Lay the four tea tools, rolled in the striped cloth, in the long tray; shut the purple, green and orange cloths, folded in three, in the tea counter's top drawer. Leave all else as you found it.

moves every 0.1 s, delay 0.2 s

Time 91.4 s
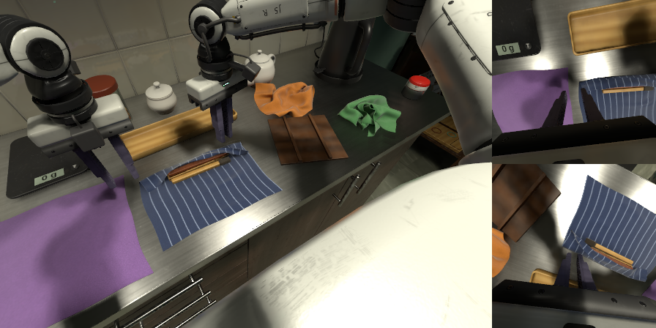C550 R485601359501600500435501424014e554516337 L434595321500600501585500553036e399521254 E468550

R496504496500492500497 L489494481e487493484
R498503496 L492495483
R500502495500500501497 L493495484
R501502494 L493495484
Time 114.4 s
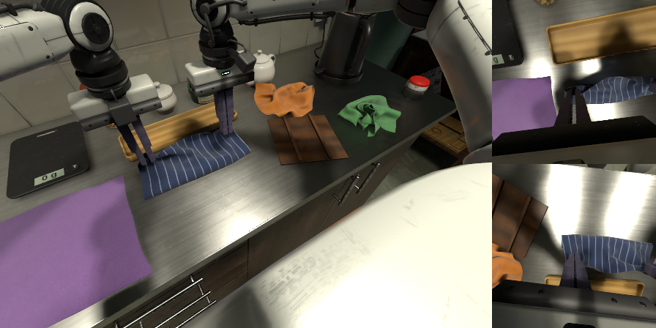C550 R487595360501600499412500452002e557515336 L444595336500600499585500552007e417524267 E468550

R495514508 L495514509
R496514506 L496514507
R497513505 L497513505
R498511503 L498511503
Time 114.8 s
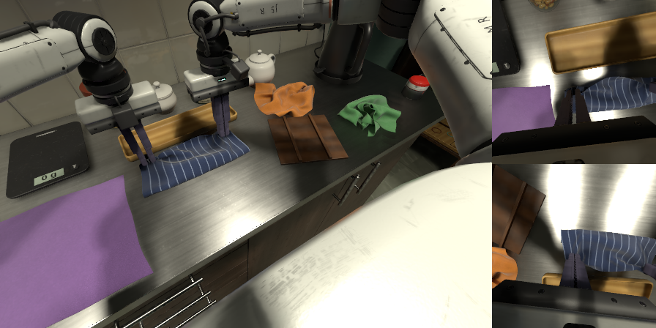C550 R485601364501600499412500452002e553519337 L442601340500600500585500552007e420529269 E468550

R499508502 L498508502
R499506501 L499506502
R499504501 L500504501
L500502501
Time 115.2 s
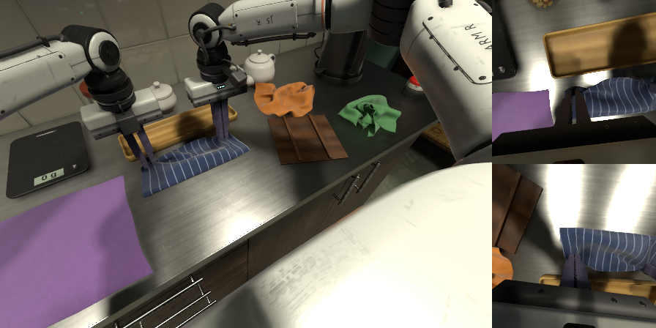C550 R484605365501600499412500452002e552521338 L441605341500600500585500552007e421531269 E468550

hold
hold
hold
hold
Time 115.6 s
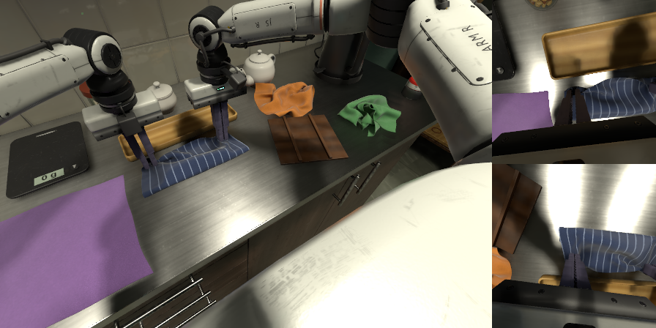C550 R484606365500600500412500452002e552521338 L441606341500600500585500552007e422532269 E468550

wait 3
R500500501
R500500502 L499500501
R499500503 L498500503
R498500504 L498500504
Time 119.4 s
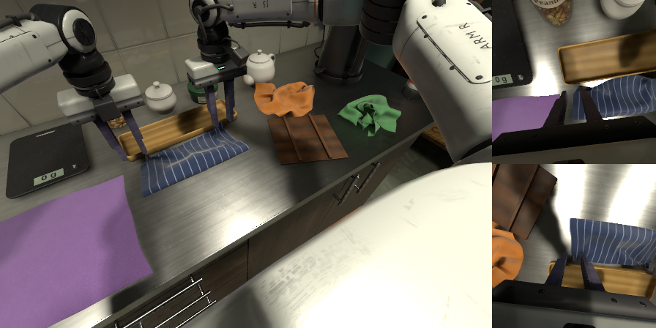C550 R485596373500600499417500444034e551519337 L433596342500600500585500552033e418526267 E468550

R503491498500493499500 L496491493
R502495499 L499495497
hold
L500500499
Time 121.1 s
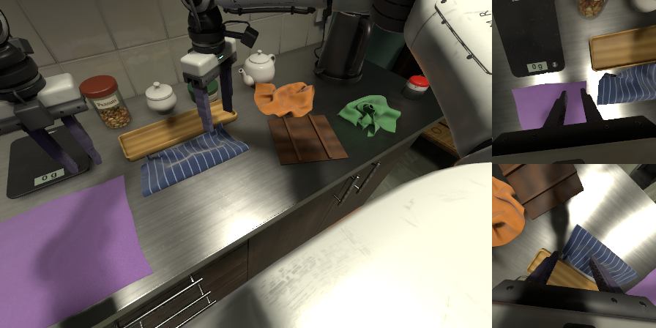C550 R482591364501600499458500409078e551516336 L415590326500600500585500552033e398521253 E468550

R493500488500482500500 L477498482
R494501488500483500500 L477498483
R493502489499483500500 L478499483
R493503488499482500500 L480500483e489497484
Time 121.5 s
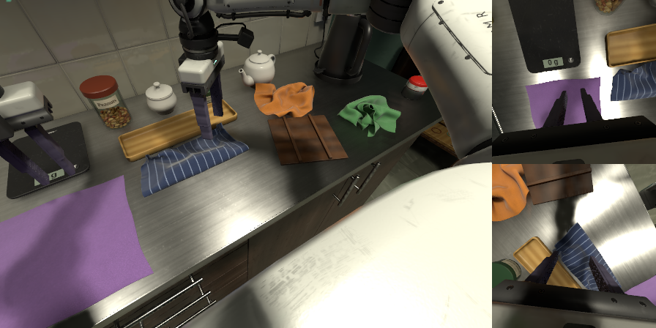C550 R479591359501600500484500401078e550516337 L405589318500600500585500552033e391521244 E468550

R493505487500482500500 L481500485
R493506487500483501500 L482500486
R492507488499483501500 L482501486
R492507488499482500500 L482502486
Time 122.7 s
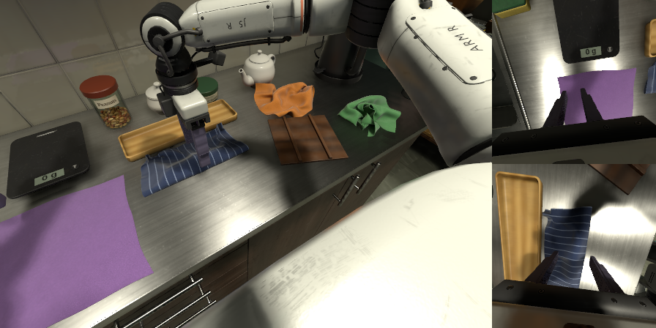C550 R471602345501600500552499415078e544522337 L383590301500600500585500552033e380522227 E468550

R500513500 L499500499
R500512500e499502500 L499500499
R500510500 L499500499
R499507500
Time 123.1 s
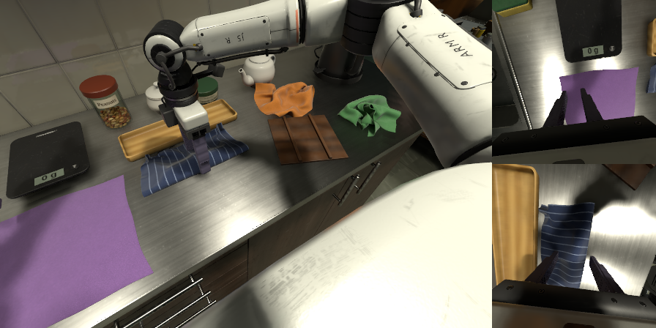C550 R471606345501600500552499415078e543524337 L383589301500600500585500552033e380521226 E468550

R500505500
R500502500 L500500499
hold
hold
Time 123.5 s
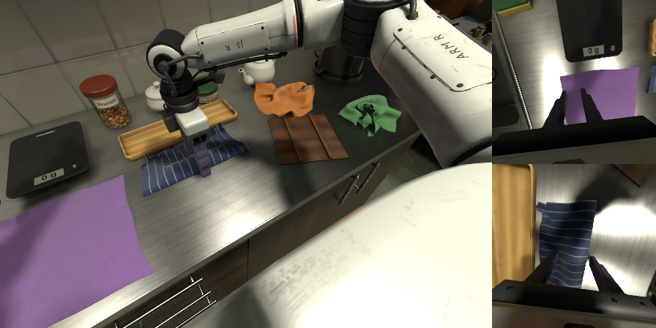C550 R470608345501600500552499415078e543524337 L382589301500600500585500552033e380521225 E468550

hold
R500500500500500500496
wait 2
R500500500500500500496
hold
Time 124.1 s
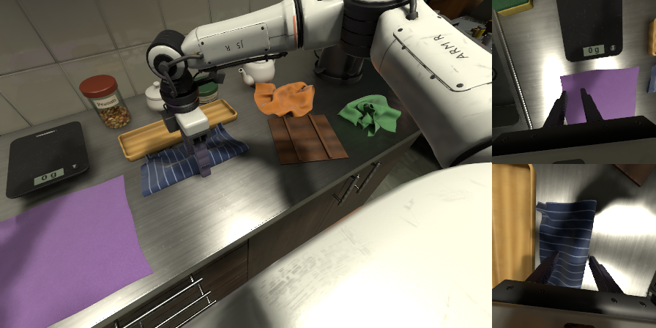C550 R470608345501600500552499415074e543524337 L382589300500600500585500552033e380521225 E468550

R500500500500500500496
hold
R500500500500500500496
hold
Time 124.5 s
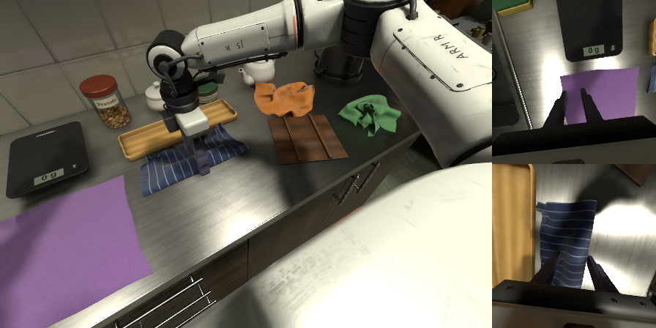C550 R470608345501600500552499415066e543524337 L382589300500600500585500552033e380521225 E468550

R500500500500500500496
hold
R500500500500500500496
hold
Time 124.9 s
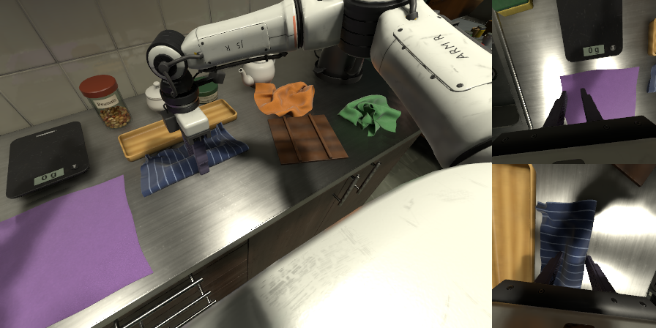C550 R470608345501600500552499415058e543524337 L382589300500600500585500552033e380521225 E468550

R500500500500500500496
hold
R500500500500500500496
hold
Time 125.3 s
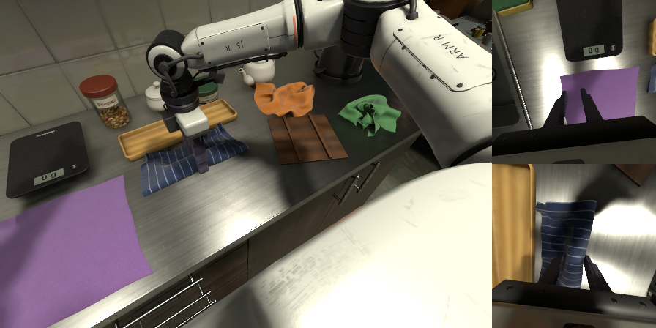C550 R470608344501600500552499415050e543524337 L382589300500600500585500552033e380521225 E468550

R500500500500500500496
hold
R500500500500500500496
hold
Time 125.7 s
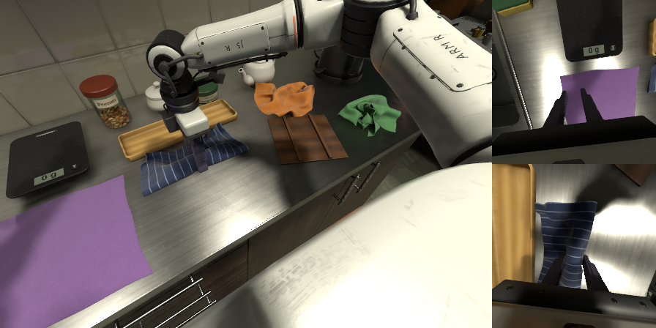C550 R470608344501600500552499415042e543524337 L382589300500600500585500552033e380521225 E468550

R500500500500500500496
hold
hold
hold
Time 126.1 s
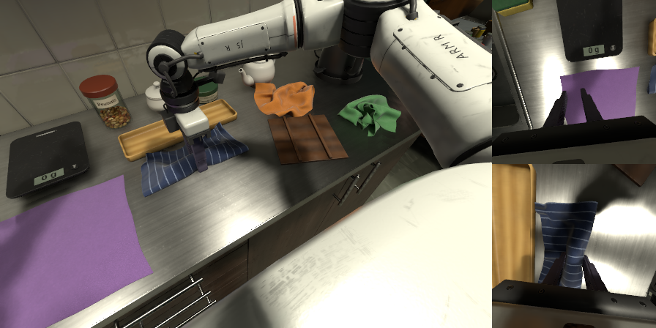C550 R470608345501600500552499415040e543524337 L382589300500600500585500552033e380521225 E468550

hold
hold
hold
hold
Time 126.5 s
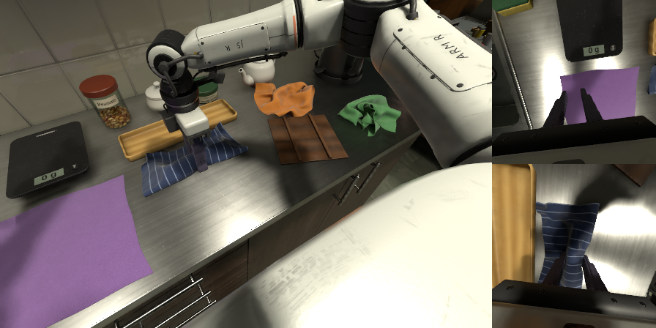C550 R470608345501600500552499415040e543524337 L382589300500600500585500552033e380521225 E468550

hold
hold
hold
hold
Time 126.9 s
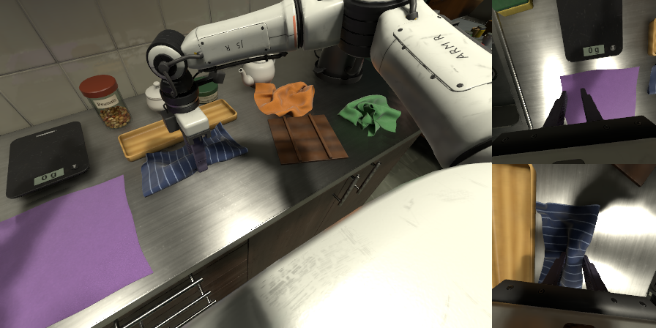C550 R470608345501600500552499415040e543524337 L382589300500600500585500552033e380521225 E468550

hold
hold
hold
R500499500
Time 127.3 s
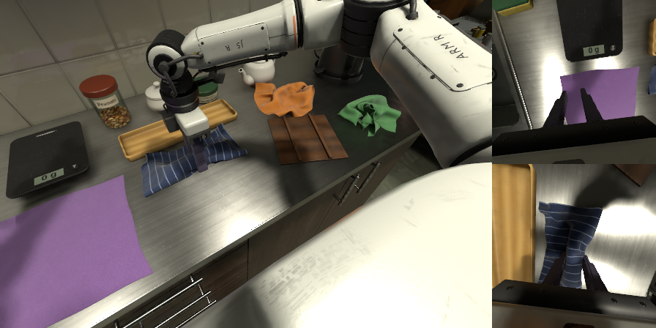C550 R470608345501600500552499415040e543524337 L382589300500600500585500552033e380521225 E468550

R500497500
R500494499
R501492499
R501489498
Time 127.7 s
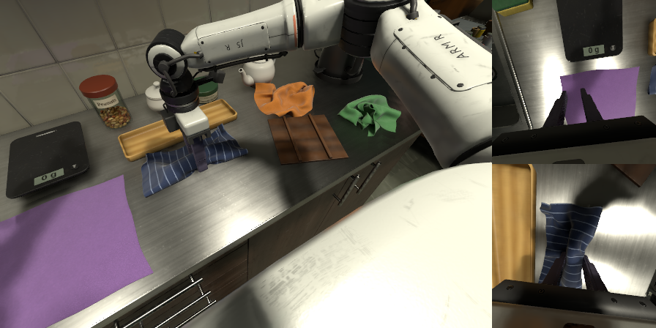C550 R470607344501600500552499415040e543524337 L382589300500600500585500552033e380521225 E468550

R502487497498500499500
R503486495493500496500
R504486494488500492500
R504486492485500491500
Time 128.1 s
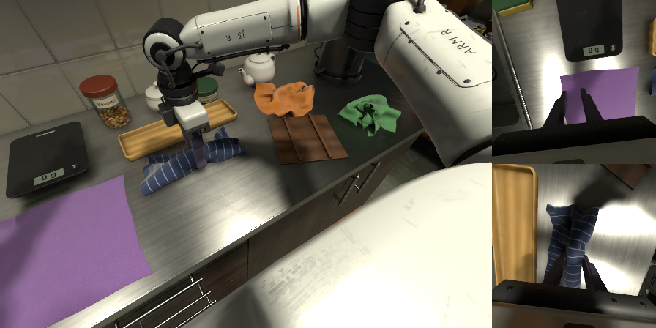C550 R471603344502600498552497415040e543522337 L382589300500600500585500552033e380521225 E468550

R505486491485500491500
R506485491485500490500
R506486491485500491500
R504488492487500492500
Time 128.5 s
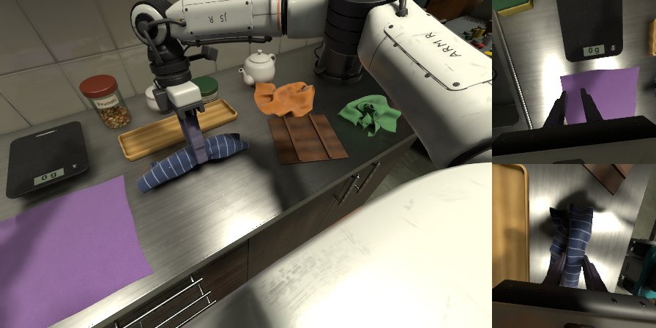C550 R473596340515596476550471418040e533524335 L382589300500600500585500552033e380521225 E468550

R504490493490500493500
R503493495494499496500
R502496497496499498500
hold
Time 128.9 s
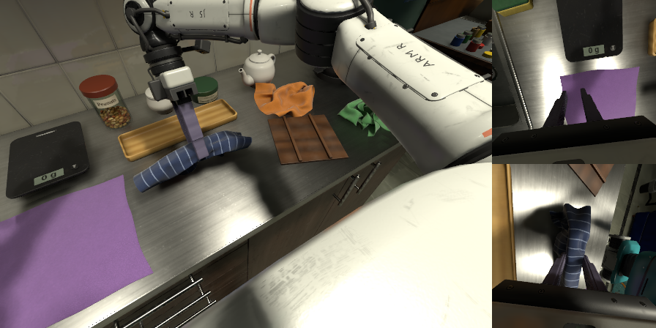C550 R475591336526587458545451426040e526526333 L382589300500600500585500552033e380521225 E468550

hold
hold
hold
hold
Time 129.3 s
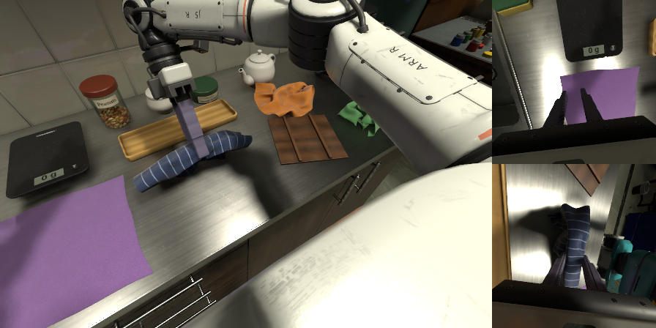C550 R475591336527586457545449427040e525527333 L382589300500600500585500552033e380521225 E468550

hold
hold
hold
hold
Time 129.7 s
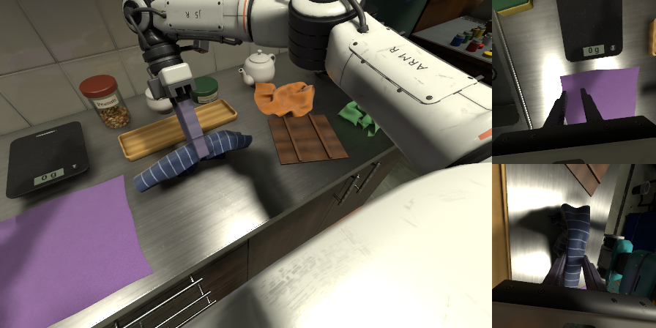C550 R475591336527586457545449427040e525527333 L382589300500600500585500552033e380521225 E468550

hold
hold
hold
hold
hold
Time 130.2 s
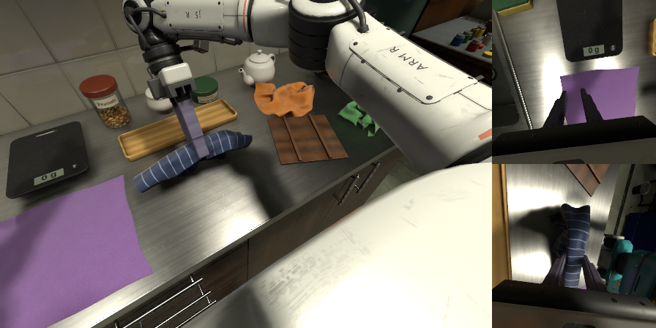C550 R475591336527586457545449427040e525527333 L382589300500600500585500552033e380521225 E468550

hold
hold
hold
hold
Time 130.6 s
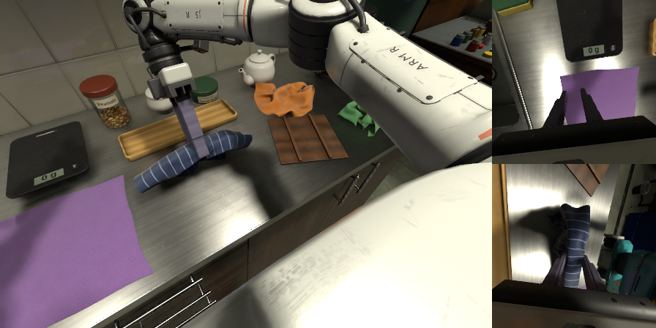C550 R475591336526586457545449427040e525527333 L382589300500600500585500552033e380521225 E468550

hold
hold
hold
hold
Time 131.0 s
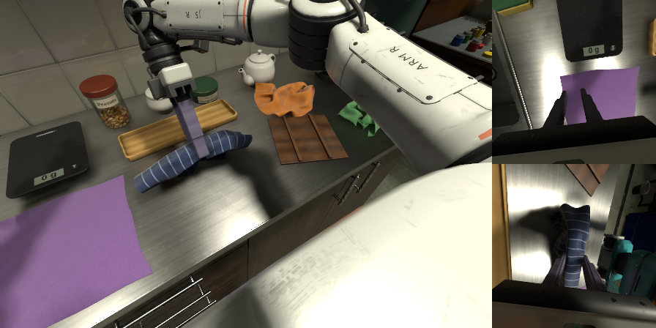C550 R475591336526586457545449427040e525527333 L382589300500600500585500552033e380521225 E468550

hold
hold
hold
hold
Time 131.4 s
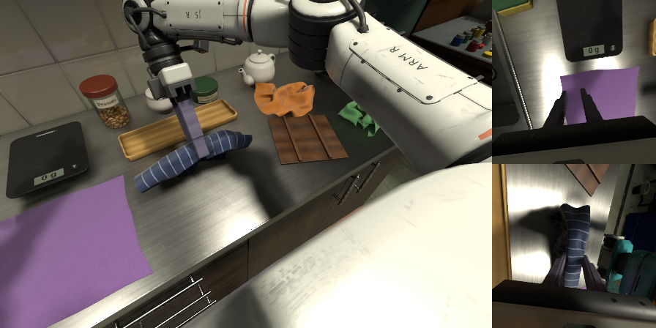C550 R475591336526586457545449427040e525527333 L382589300500600500585500552033e380521225 E468550

hold
hold
hold
hold
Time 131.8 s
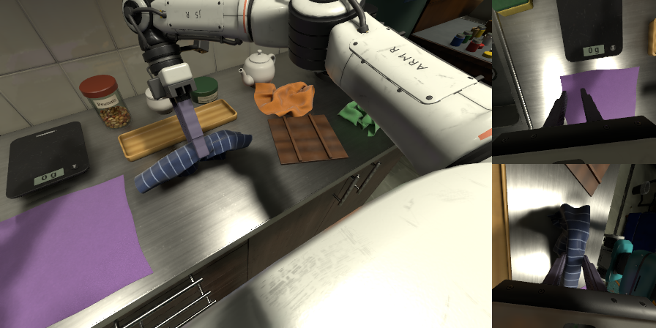C550 R475591336527586457545449427040e525527333 L382589300500600500585500552033e380521225 E468550

hold
hold
hold
hold
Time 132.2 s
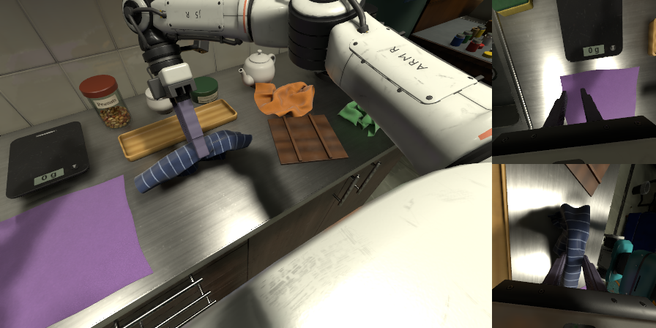C550 R475591336527586457545449427040e525527333 L382589300500600500585500552033e380521225 E468550

hold
R500500500500500500496
hold
R500500500500500500496
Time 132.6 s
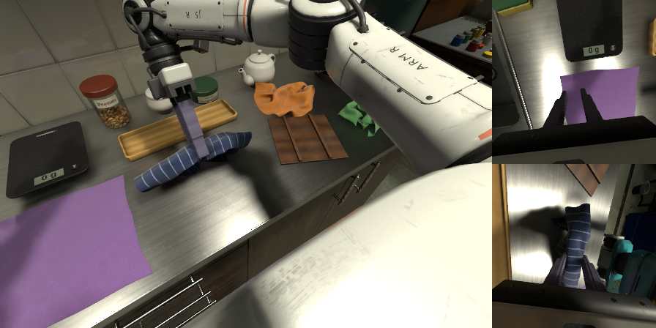C550 R475591336527586457545449427036e525527333 L382589300500600500585500552033e380521225 E468550

hold
R500500500500500500496
hold
R500500500500500499496
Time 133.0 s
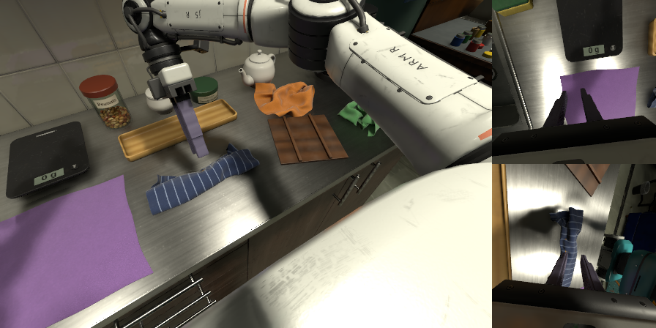C550 R475591336526586457545449427028e525527333 L382589300500600500585500552033e380521225 E468550

hold
R500500500500500500496
hold
R500500500500500500496
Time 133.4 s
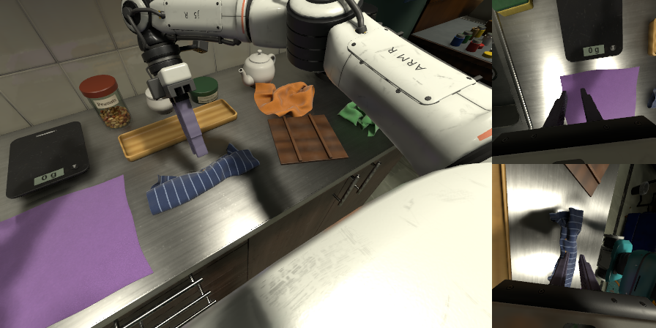C550 R475591336527586457545449427020e525527333 L382589300500600500585500552033e380521225 E468550

hold
R500500500500500500496
hold
R500500500500500500497
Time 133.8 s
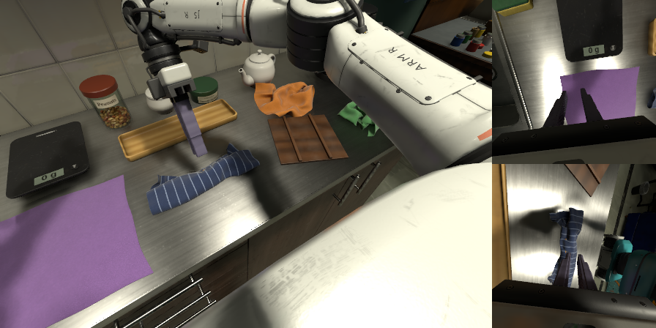C550 R475591336527586457545449427012e525527333 L382589300500600500585500552033e380521225 E468550

hold
R500500500500500500497
hold
R500500500500500500540
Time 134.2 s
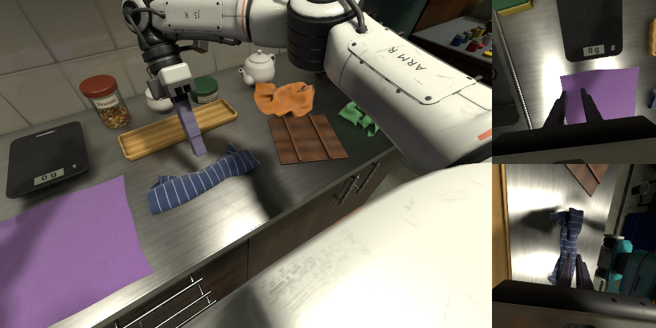C550 R475591336527586457545449427002e525527333 L382589300500600500585500552033e380521225 E468550

R500500500501500501540
R500501499502500501540
R501503499504501502540
R501505498507500504540
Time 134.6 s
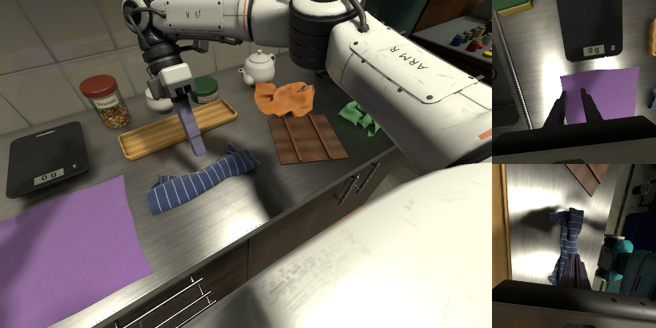C550 R475591336526587458545451426021e526526333 L382589300500600500585500552033e380521225 E468550

R502506496510500506538
R502507495512500508500
R502509495513500509500e530487505
R502510495514500509500
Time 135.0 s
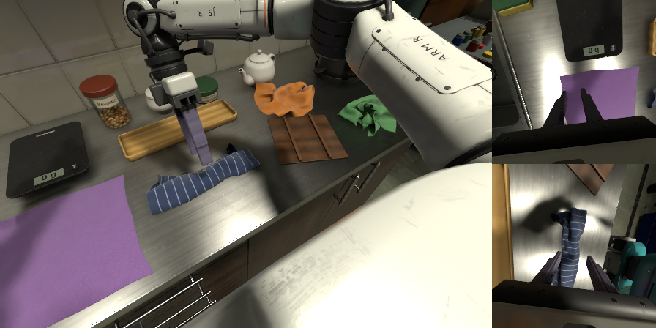C550 R476594335519594471549466420080e536523336 L382589300500600500585500552033e380521225 E468550

R502510494513500509500
R502510495512500508500
R502511496508500505500
R501513496504500503500
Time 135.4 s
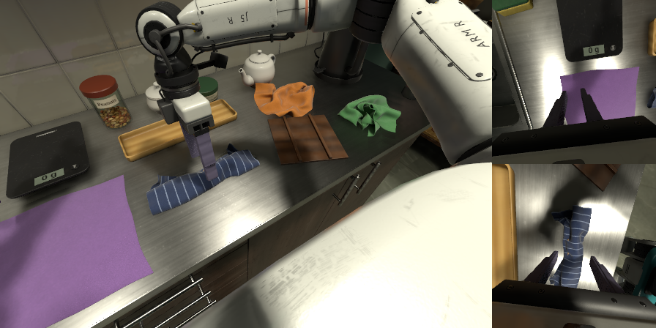C550 R477598332506599492552490415080e547519337 L382589300500600500585500552033e380521225 E468550

R501514498502500502500
R501513498502500501500
R501512499502500501500
R500512499
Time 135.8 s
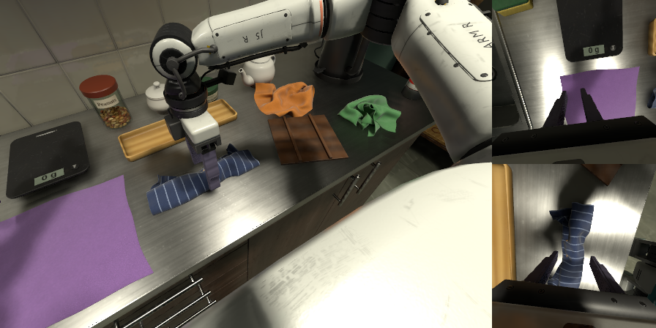C550 R477604331502600497552496415080e549521337 L382589300500600500585500552033e380521225 E468550

R500510499501500501500
R500508499
R501505500501500501500
R501503500
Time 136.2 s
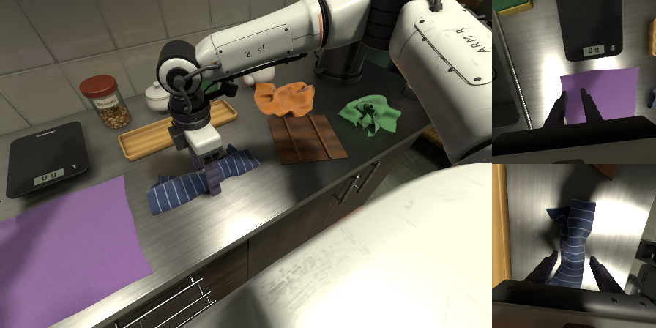C550 R477608331501600499552498415080e549522338 L382589300500600500585500552033e380521225 E468550

R500502500
hold
hold
R500500500500500500496
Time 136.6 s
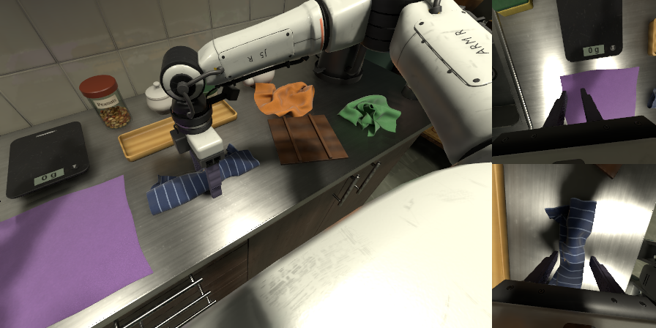C550 R478609331501600500552499415080e550523338 L382589300500600500585500552033e380521225 E468550

hold
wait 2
R500500500500500500496
hold
R500500500500500500496
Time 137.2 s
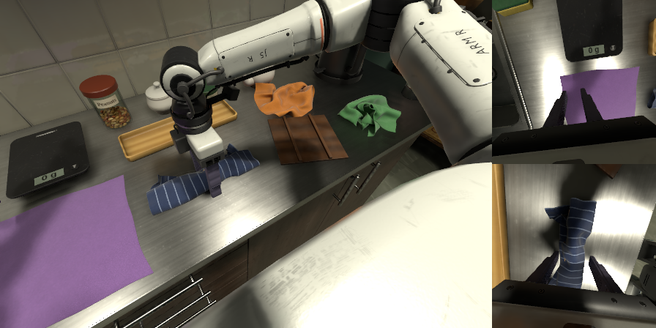C550 R478609331501600500552499415072e550523338 L382589300500600500585500552033e380521225 E468550

hold
R500500500500500500496
hold
R500500500500500500496
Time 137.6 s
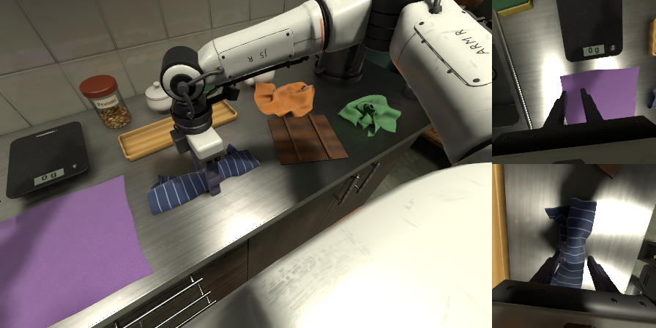C550 R478609331501600500552499415064e550523338 L382589300500600500585500552033e380521225 E468550

hold
R500500500500500500496
hold
R500500500500500500496
